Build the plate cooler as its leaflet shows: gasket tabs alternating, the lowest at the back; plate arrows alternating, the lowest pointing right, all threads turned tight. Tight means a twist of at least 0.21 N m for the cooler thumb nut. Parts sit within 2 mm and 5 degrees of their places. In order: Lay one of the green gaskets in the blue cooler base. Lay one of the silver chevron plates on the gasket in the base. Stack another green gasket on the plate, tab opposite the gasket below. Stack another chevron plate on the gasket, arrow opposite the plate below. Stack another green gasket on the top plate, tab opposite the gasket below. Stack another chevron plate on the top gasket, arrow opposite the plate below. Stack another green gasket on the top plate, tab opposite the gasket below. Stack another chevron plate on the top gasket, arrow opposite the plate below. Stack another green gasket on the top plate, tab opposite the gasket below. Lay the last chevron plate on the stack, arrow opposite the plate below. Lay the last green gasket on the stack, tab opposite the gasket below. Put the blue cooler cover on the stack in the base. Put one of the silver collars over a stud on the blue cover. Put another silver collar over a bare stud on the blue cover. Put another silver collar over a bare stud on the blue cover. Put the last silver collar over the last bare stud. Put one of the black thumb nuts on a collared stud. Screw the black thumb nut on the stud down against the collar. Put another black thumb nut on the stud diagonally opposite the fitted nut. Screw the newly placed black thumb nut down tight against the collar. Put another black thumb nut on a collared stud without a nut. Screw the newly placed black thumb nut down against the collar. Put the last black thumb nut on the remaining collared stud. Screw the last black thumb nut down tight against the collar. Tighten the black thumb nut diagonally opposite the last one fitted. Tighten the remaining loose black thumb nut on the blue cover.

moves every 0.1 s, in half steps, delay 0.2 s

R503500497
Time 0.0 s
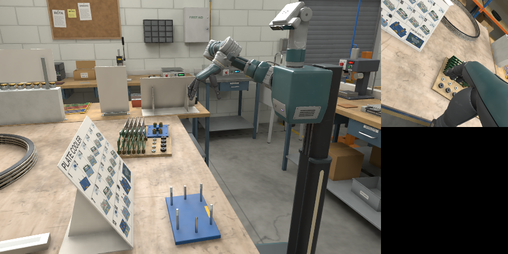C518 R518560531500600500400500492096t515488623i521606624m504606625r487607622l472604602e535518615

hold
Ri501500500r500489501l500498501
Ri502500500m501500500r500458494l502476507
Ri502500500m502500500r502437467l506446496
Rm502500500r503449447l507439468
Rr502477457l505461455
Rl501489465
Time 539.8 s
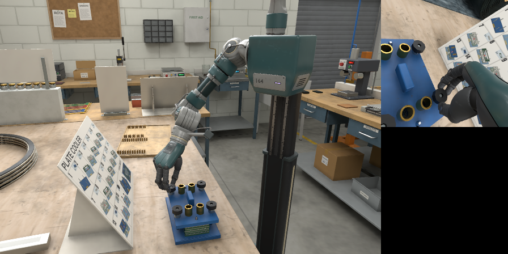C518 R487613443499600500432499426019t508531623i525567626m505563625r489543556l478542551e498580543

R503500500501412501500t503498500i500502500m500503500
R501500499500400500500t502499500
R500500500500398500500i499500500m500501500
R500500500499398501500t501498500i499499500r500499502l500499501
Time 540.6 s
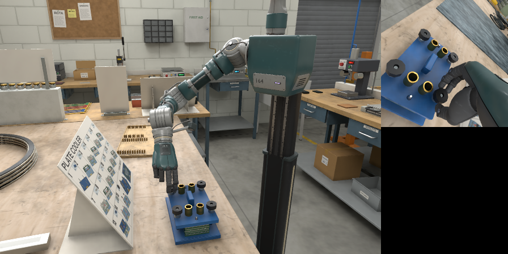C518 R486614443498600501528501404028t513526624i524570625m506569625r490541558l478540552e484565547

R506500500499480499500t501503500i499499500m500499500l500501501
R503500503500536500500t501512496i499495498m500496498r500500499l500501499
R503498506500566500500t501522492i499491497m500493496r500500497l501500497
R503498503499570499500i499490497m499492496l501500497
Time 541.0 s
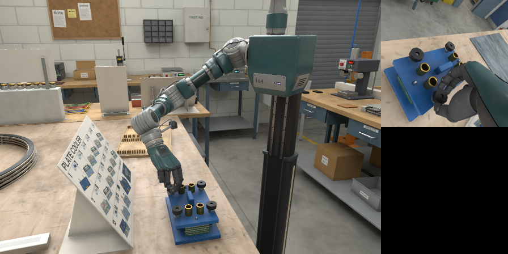C518 R486614443499600500566501425024t515527625i524567626m506565625r491540566l479539560e483563539

R501496499499548499500t505520493i498488497m499489496r500500497e501502524
R503496497t508521492m499487495r499500497l501500497
R500496497t511521493
Rr500500497l500500498
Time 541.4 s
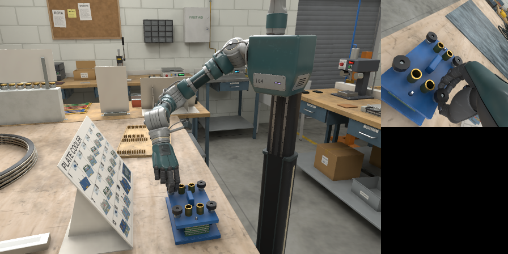C518 R487614444499600500530500405019t509532623i525566625m506567625r491540563l479539557e483564547

R500496500500506500500t512520493i498491497m499490496r500501497l500500498
R501496499501532501500t512518494i498492497l500500498
R501496499501558501500t512517495m499491497r500501498l500501498
R501496499500550500500t513517495i497493498r500501498
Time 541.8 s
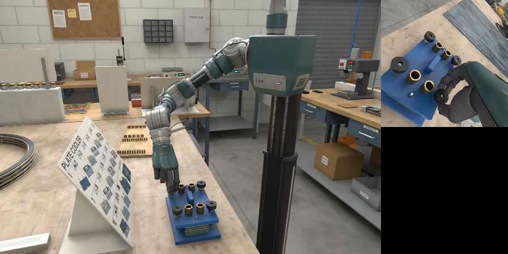C518 R487614443499600500528500404019t509531623i525565625m506566625r490540559l479539554e483564547

Rt514516495i497491498m500494498
Rt516516495i497492498r499501499l500501499
R508496500500502500500t514515495i498490497m501498499r499501499
R511496500t512514496m501501500l500501499
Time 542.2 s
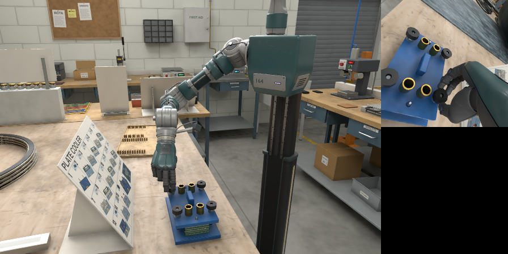C518 R486614443499600500499500400017t510532623i524567625m505562624r490541557l479540552e485567549

Rr500501499
R513496499500502500500t512513496l500501500
R513498502501526499500
R513498502500552497500
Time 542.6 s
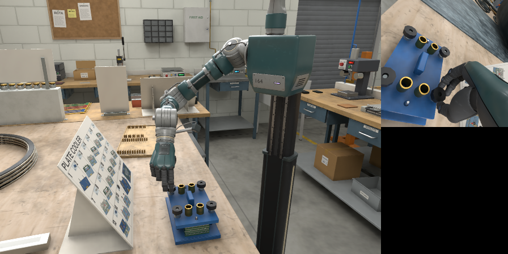C518 R485614443498600500498500400017t512532623i524567625m506561623r490542556l478541551e485567549

R514496500499546499500m500498499
R514496500500522500500
hold
Rt512515495i497488497m500495498
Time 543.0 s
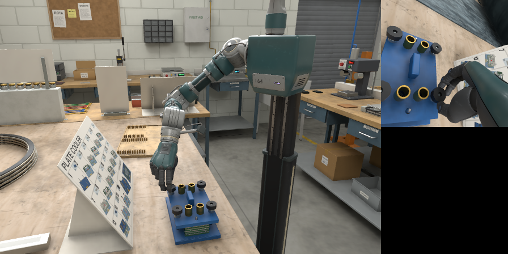C518 R486613444499600500473500404018t513532624i524567625m506563623r490543556l478542551e488570549

Rt510513496i498490497m500496498
R511498498t504505499i499496499m500499499
Rt500499500i501500500m500501500
Rt500499500i500501500m500502500
Rt501498500i500502500m500502500
Rt501498500i500503500m500502500
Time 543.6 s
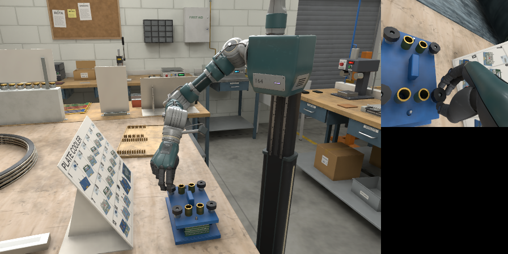C518 R486613443498600500471500404020t512531624i524568625m506563623r490543556l478542551e488571549

Rt502495500i500505500m500505500r500500501l500500501
R503502500500500500500t503493500i500503500m500507501r500500503l501498503
Ri499501500r500499503l501497504
Rt501497500i499499500m500502501r500498506l500499504
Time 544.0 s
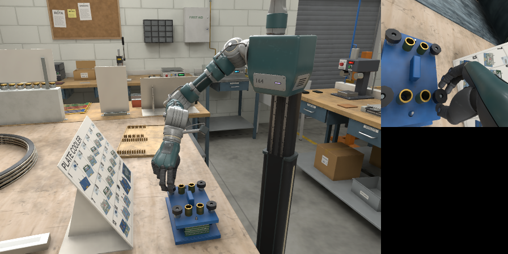C518 R487613443499600500471500404027t513527624i525571625m506567624r490543556l478542551e489571549

R504496502m500500501r500499504l500500502
R507472499r500500504l500500502
R513444493r500500502
R530442477i500501500r500500502l501500502
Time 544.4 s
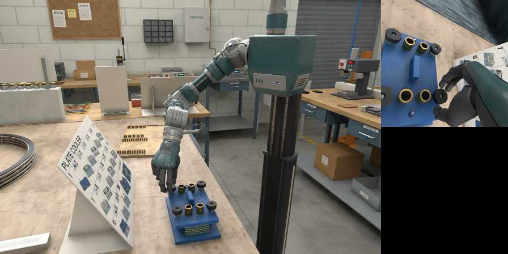C518 R487613443499600500471500404035t515522624i524572625m506572625r490541562l478540556e489571549

R552458459r500500502
R570478446r500500502l501500502
R576488440r500499501
R577498442r500499501
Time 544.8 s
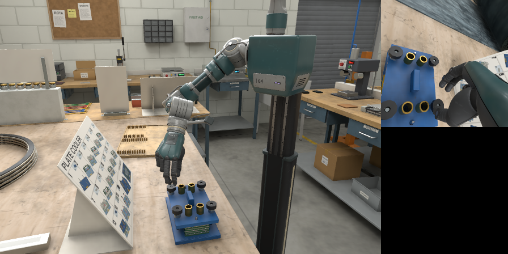C518 R492604439499600500471500404036t515521624i524572625m506572625r490541565l479540558e488570543

R577502442
R575510443
R573514446
R548512463
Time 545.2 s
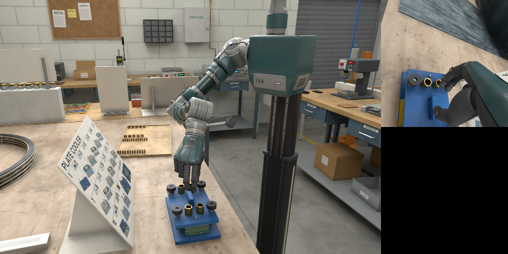C518 R507602427498600500471500404036t515521624i524573625m506572625r490540566l479539559e494574528

R522504485
hold
hold
hold
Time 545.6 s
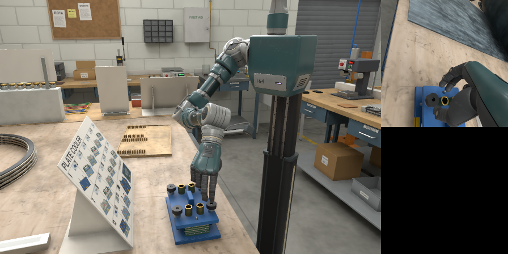C518 R517605419498600500471500404036t515521624i524573625m506572625r490540566l479539559e500576519

hold
R503502500
R501502499
hold
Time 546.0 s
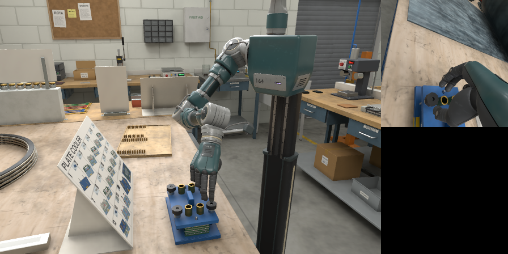C518 R517604419498600500471499404036t515521624i524573625m506572625r490540566l479539559e500576519

hold
hold
R504520502501500501500
R504538502t500502501i500497500m500498500e503506506
R504546502501502501500t501503500i500498500
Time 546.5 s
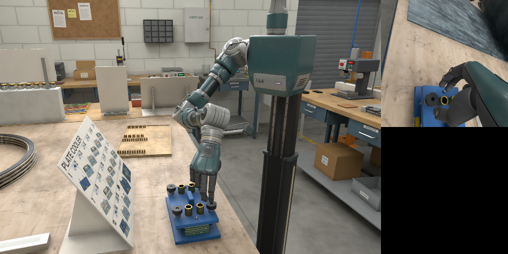C518 R516605419498600500471499404036t515521624i524573625m506572625r490540566l479539559e500576519

R501536501t501512498i499494499m500494498r500500498l500500499
R503522500t500503500i500498500m500498500r500500499l500500501
Rt500498500i501500500m500501500r500500501
Rt500495501i501502500r500500501
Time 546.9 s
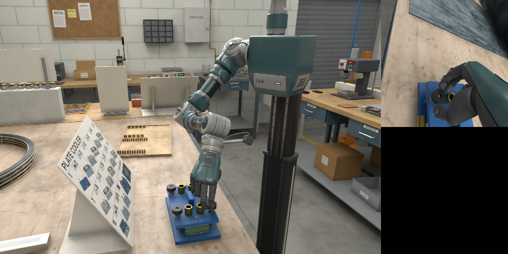C518 R517613419497600501470500405029t515526624i523570625m506569625r490540566l479539559e501578520

Ri500501500
R503498500500492500500t500499500
R504498499501458501500
R504498499501422501500
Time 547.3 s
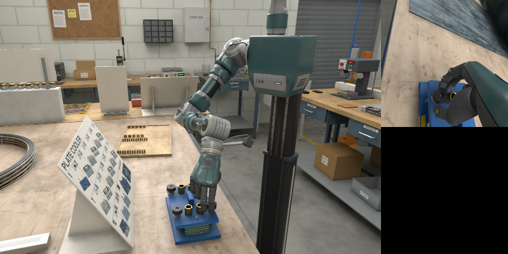C518 R517614419497600501470500405031t515524624i524570625m506570625r490540566l479539560e501578521

R503498497501402501500
R503496497500398500500
R503496497500400500500
R506496497501400499500t500502500i500498500m500498500
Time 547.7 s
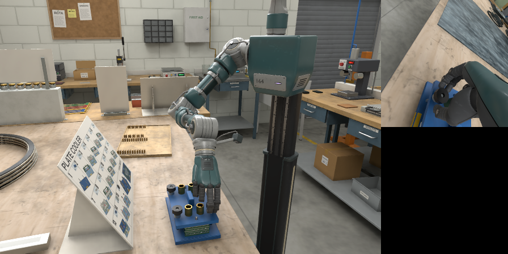C518 R517614419496600502516502401031t515524624i524570625m506570625r490540566l479539560e494571521

R507498499501398499500t500504500i500496500m500496500
R507498499501404499500t500504500i500496500m500496500
R504496499499460499500t500504500i500495500m500496500
R503496500499526499500t500505499i500498499m500499499l500500499
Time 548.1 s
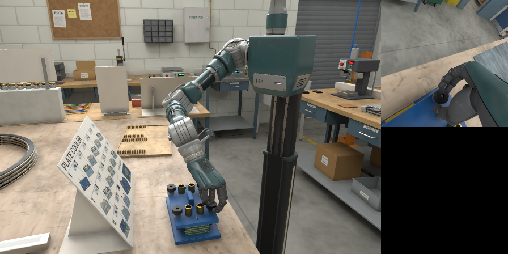C518 R517614419496600501577504436028t515525624i524568625m506568625r490540566l479539560e491562512

R501498504500564500500t501519494i499493497m500493497r500500497l500500498
R503498503499570499500t503525492i498490496m499491496l501500497
R503496500497548500500t505526491i498487496m499488495r500500497
Rt507528489i498485495m499486494r500500497l501501497
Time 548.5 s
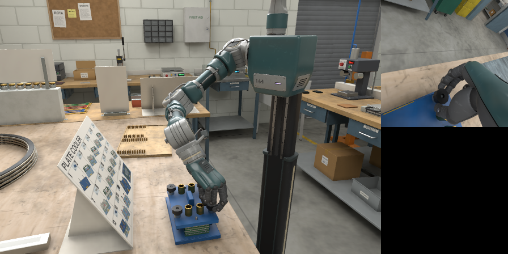C518 R517614419497600501576503435023t513528624i524566625m506566624r490540565l478539559e491562512

Rt508531487i497483495m500484493r500500497
R503496497500500500500t508530488i497485495r500500497l500500498
Rt507529488m499486494r500500497l500500498
R503498497500504500500t507525491i498488496m499488495l500500498
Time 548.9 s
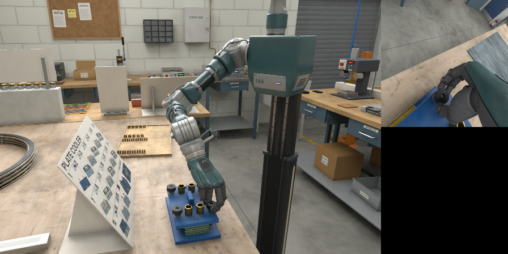C518 R517614419497600500561502421021t513529624i524565625m506565624r490540561l479540555e490564517

R501498499500530500500t506523492m499489496r500501497l500501498
R500498500500558500500t506521493i498489497m500490496l500501498
R501498501499550501500t506520493i498490497m500491496
Rt506519494r500501499l500501499
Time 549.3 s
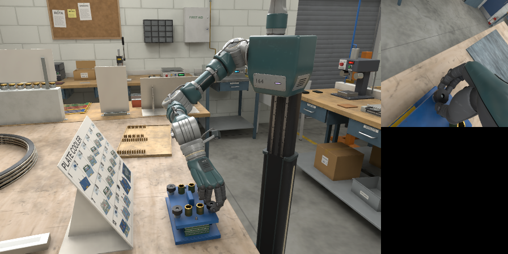C518 R517614419497600501554502416021t514529624i524565625m506565624r490540558l479541553e490565517

R500498500t506518494
Ri497490497r499502499
R500498500500502500500
R501498501500528500500t505520494
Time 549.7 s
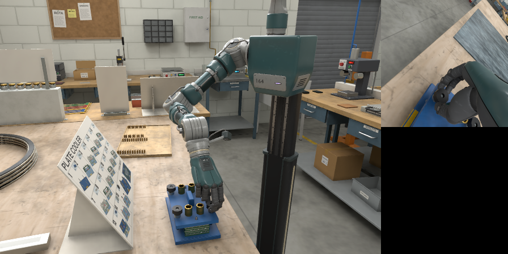C518 R517614419497600500535502406021t515529624i525565625m506565624r490541557l478542551e491567520

R501500501500562500500t505522492i498488496m499490496
R503500500500584500500t505523492
R503500500499590501500t505521493i498489496
R503500500499582501500t502509498i499495499m500496499
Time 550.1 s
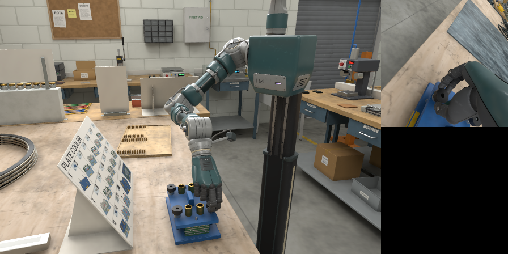C518 R517614419497600501516501401022t516529624i524566625m506565624r490543556l478542551e492569521

R501500501499568501500t501500500i500501500m501500500
R501500501500526500500t501499500i500501500m501501500
R500500500501474501500t502498500i499502500m500501500
R500500500501430501500t501498500i499502500m500502500
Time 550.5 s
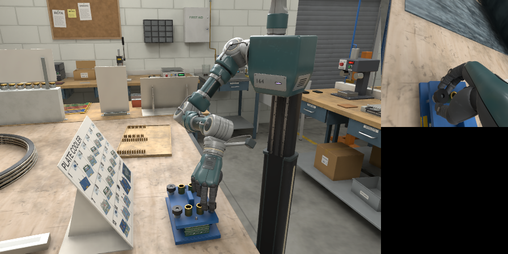C518 R517614419497600501460499408023t514528624i524566625m506566625r490543556l478542551e502578519

R500500500501406501500i500502500
R501498499500398500500t499499500m500501500
R503498497500400500500t500499500
R506498497500402500500
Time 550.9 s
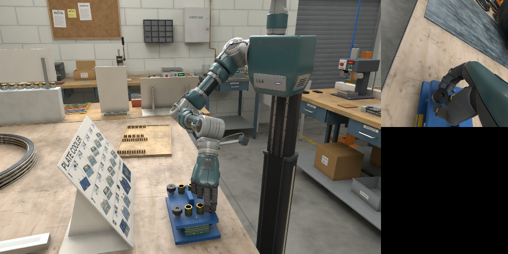C518 R517614419496600502497501400028t516526624i523569625m506568625r490543556l478542551e495572521

R506498497501402499500e486452453
R506498497501402499500t499502500i500501500m500498500r500498510l501497508
R506496497500412497500t499504500i500501500m500496500
R508498500500436497500
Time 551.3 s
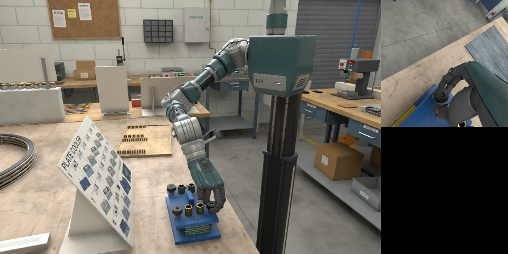C518 R516615419496600501562504422029t516525624i524570625m506568625r490543556l478542551e489562516

R506496500499492499500t500503500m500497500
R501498501500542500500t500506499i499497500
R500498503500568500500t501520494i499490498m500492497r500500498l500500498
R503498503499566499500t503529489i498485496m499487494r500500497l501500497e483508543
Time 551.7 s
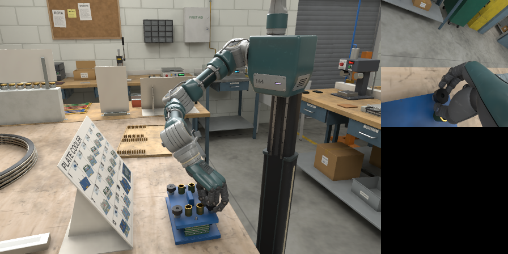C518 R517614418497600500588503453026t516527624i524571625m506565625r490541566l479539559e491559507

R506498500497542500500t505531487i498484495m499483492
Rt507528488i498486496r500500497l501501497
R503496497500504500500t509529488i498485496m499482492r500500497
Rt510527489i498487496m499484493l500500498
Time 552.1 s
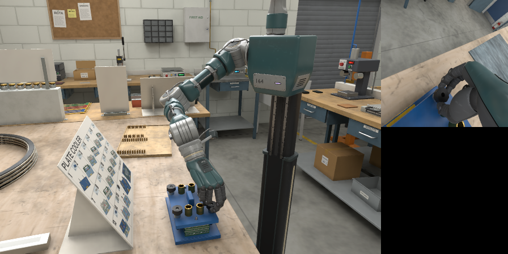C518 R516614419497600501562502421019t511532623i524567625m506565625r490541563l479539557e488561516

Rt510525491i498489497m499485494r500501497l500500498
R503498500499508501500t510520493i498492498m500489496l500500498
R504498502499536501500t509517494i498493498m500490496r500501497l500501498
R504496502500558500500t508515495i498494498m500492497l500501498
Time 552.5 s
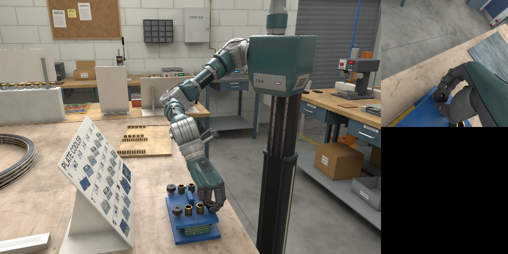C518 R516614419497600501561502421019t512531623i524566625m506564625r490541560l479540554e488561516

R504496502499544499500t508513496i499495498m499493497r500501498
Rm499492497l500501499
R504496502500504500500t508515496i499494498m499491496r500501499
Rt509517495i498492498m500490496
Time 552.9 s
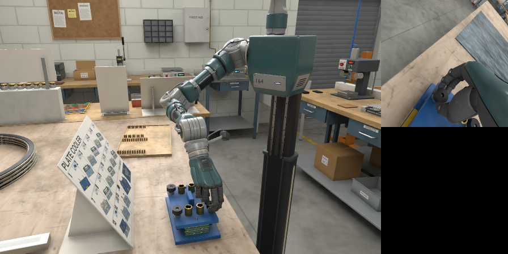C518 R516614419497600501537502407020t513530624i524567625m506564625r490542557l478541552e488563519

Rt509519494m500489495
R506496500499510501500i498491498
R506498500500542500500
R506498503500574500500t509519494
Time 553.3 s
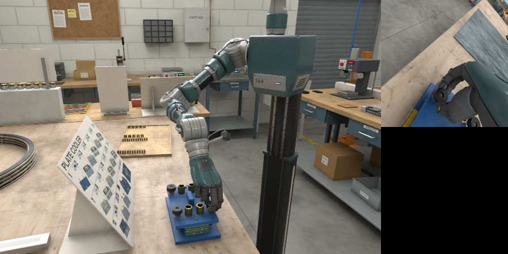C518 R516614419497600501535502406020t514530624i524567625m506564625r490543556l478541551e488563520

R507498502500588500500
R507498502497588500500t507513496i499494498m499493497
R506498500497578500500t502504499i500498499m500498499
R506498500499556501500t500499500i500501500m500501500
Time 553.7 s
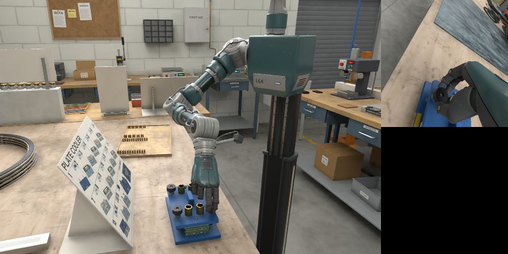C518 R516614419497600501486501401020t514530624i524567625m506563625r490543556l478541551e495571520

R504498499501506501500t501499500i500502500m500501500
R504500499501456501500t502499500i500503500m500501500
R500502500501420501500t502499500i500503500m500502500
R500502500501404501500t502498500
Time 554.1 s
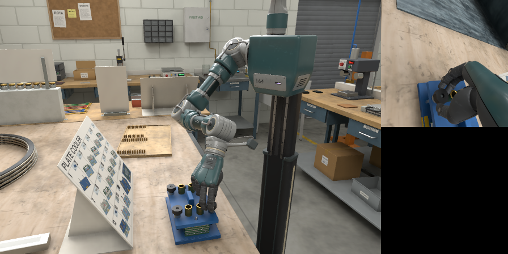C518 R517614419497600501460499408024t511528624i524568625m506566625r490543556l478541551e498574519

R500500500501400501500i500499500m500502499
R501498499500404500500e464440479
R501498499501408499500
R501498499503408500500t500499500m500501500r500499502l500499501
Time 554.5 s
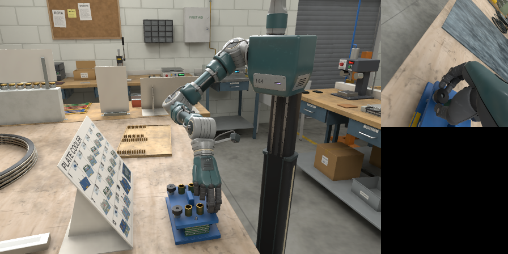C518 R517614419496600501522502403028t514526624i524570625m506568625r490543556l478541551e489565520

R506500500503410500500t501504500i500497500m500497501r500498510l501498509
R506500500500418500500i500499501l501498508
R504500502500446500500i500501500m500496500
R503498500500502500500t500503499i500499499m500499499
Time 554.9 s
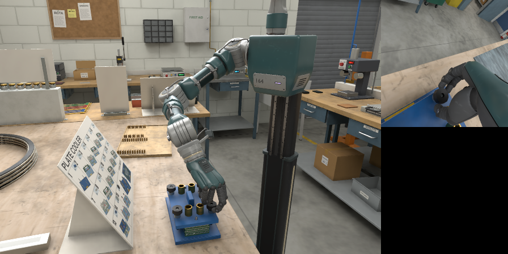C518 R516614419496600501577503436028t514526624i524569625m506568625r490541559l478540554e488557511

R501498501500550500500t500517495i499492498m500493497r500500498l500500499e482504536
R500498503499572499500t502530488i498485496m500487494r500500497l500500497
R501498501497562500500t504534486i498484495m499484493l501500497
R503498500497536500500i497482494m499483492r500500497
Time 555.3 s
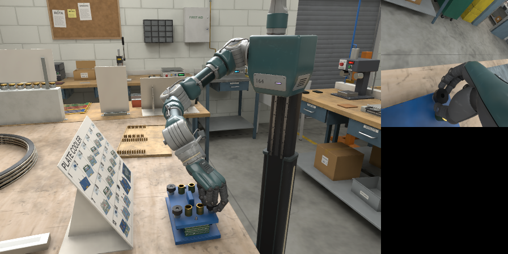C518 R517614419497600501581503441023t515528624i524567625m506566625r490541566l479539559e488557510

Rt507527489i497484495m499485494r500500497l501501498
Rt509528488l500500498
Rt509526490i497486496m500487495r500500497l500500498
R501498499500512500500t509523492i497488497m500489496l500500498
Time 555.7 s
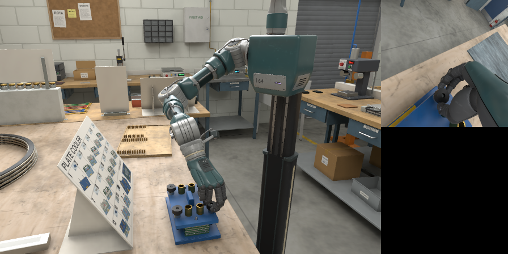C518 R517614419497600500561502420019t510531623i525566625m506565624r490540562l479540556e486558516

R501498499500542500500t509521493r500501497l500501498
R503496500500558500500t509519494i498490497m499491497l500501498
R503496500499540501500t509517495i498491497m499492497r500501498
Rt510515496i498492498m499494498l500501499
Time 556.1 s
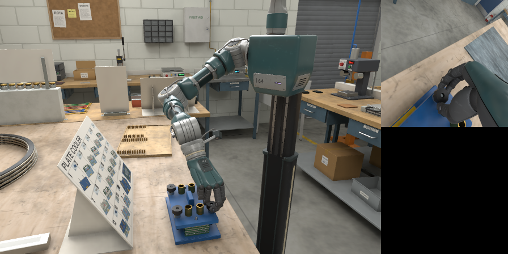C518 R516614419497600501550502414019t511531623i524566625m507564624r490541559l479540553e486558517

R503498500500502500500t510514496i498493498r499501499l500501499
Rt511514496m500495498
Rr499501499
Ri498492498r500501499
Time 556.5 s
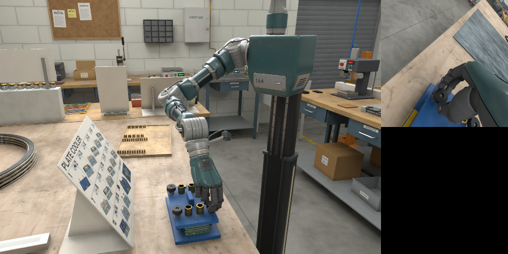C518 R516614419497600500535501406019t511531624i524566625m506564625r490542557l478541551e486560519

R506498500500504500500t510515496
R506498503500530500500
R506500503500562500500
R507500502500584500500t511515495
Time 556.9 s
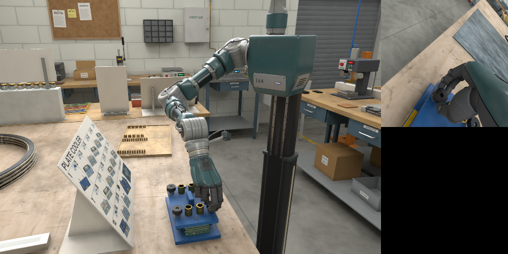C518 R516614419497600500533501406019t512530624i524566625m506564625r490543556l478542551e486560519

R507500502500590500500t510513496
R507500502500582500500t505506499i499496499m500498499
R506500500499568501500t500499500i500501500m500501500e536530477
R506500500499526501500
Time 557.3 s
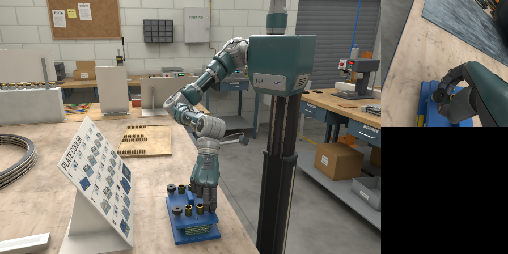C518 R516614419497600501477500403019t512531624i524566625m506564625r490543556l478542551e491567520

R506500500500476500500t502498500i500502500m500501500
R503500500501432501500t503499500i500503500m500502500
R501500499501408501500t502497500i500503500m500503500
R501500499501402501500i500502500
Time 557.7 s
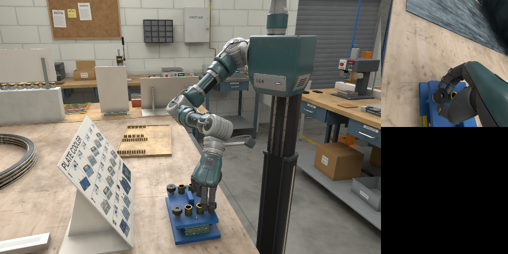C518 R517614419497600501480500402025t511528624i524569625m506567625r490543556l478542551e492568519

R500498497501406501500i500499500
R500498497500410500500t501498500i500499500r500498503l501498502e478446471
R501498499501412499500t502498500r500498506l501497503
R501498499501414499500t503499501r500498507l500498505
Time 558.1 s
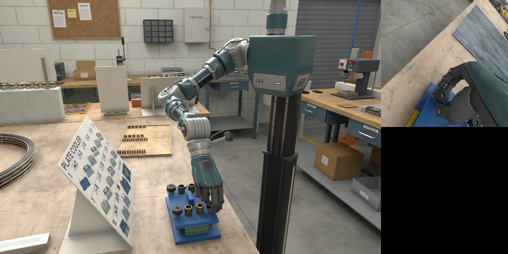C518 R517614419496600501539503408029t512526624i524570625m506569625r490543556l478542551e486560519

R506500500501418499500t502504501i500495500m500496500r500499507l500499507
R506498500500424500500r500500505
R506498500500464500500t501505500i499500500m500496500
R501498501500520500500t501507498i499496499m500498499
